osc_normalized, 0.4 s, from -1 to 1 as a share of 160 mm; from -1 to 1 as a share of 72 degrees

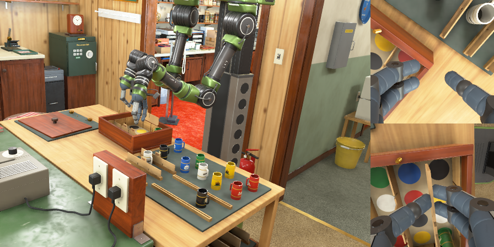R 498 -55 143, -12 0 -99, -99 -11 12, 0, tips 0 -7 144, 12 6 146, -12 7 146. L 601 221 169, 0 0 -100, 76 64 0, 29, tips 0 24 146, 12 -23 147, -12 -23 147. Base. Camera 1301 1477 675, -57 -75 -34, -81 58 9

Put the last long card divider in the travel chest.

[0.011, 0.008, -0.056, 0.002, 0.005, 0.000, 1.00, 0.000, 0.000, 0.000, 0.000, 0.000, 0.000, 0.000, 0.000, 0.000, 0.000, 0.000, 0.000, 0.000, 0.000, 0.000, 0.53, 0.000, 0.000, 0.000, 0.000, 0.000, 0.000, 0.000, 0.000, 0.000, 0.000, 0.000, 0.000]
